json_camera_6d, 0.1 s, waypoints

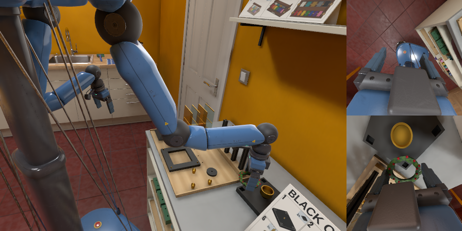R 312 257 778, -7 87 48, -28 45 -85, 89. L -391 -42 1094, 5 78 63, 85 30 -43, 94. Base. Camera 671, 6 -87 -48
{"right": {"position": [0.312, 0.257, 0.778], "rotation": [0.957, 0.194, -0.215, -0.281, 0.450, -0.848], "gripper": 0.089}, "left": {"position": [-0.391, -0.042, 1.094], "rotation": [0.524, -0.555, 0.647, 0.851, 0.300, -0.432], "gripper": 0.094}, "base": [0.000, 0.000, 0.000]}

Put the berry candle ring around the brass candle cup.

{"right": {"position": [0.376, 0.272, 0.755], "rotation": [0.939, 0.215, -0.269, -0.338, 0.436, -0.834], "gripper": 0.079}, "left": {"position": [-0.391, -0.042, 1.094], "rotation": [0.524, -0.554, 0.647, 0.851, 0.300, -0.431], "gripper": 0.094}, "base": [0.000, 0.000, 0.001]}
